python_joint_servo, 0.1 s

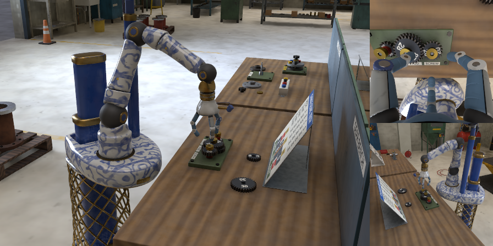R joints -115 21 -76 115 25 59 109, 307 296 985, 3 4 -100, 15 -99 -3, 73, tips 0 -45 147, 38 22 147, -38 23 147. Torso joints 488. Base. Camera 1531 -663 1648, -77 53 -37, 56 83 1
arm.servo_j([-1.999, 0.367, -1.329, 2.006, 0.429, 1.032, 1.895])
arm.gripper.move(0.073)
arm.move_thumb(0.000, -0.045, 0.147)
arm.move_index(0.038, 0.022, 0.147)
arm.move_middle(-0.038, 0.023, 0.147)
torso.move(0.488)
base.move(0.000, 0.000, 0.000)

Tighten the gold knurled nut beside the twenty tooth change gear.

arm.servo_j([-2.358, 0.261, -1.651, 2.068, 0.337, 0.999, 1.970])
arm.gripper.move(0.099)
arm.move_thumb(0.000, -0.058, 0.147)
arm.move_index(0.050, 0.028, 0.146)
arm.move_middle(-0.050, 0.029, 0.147)
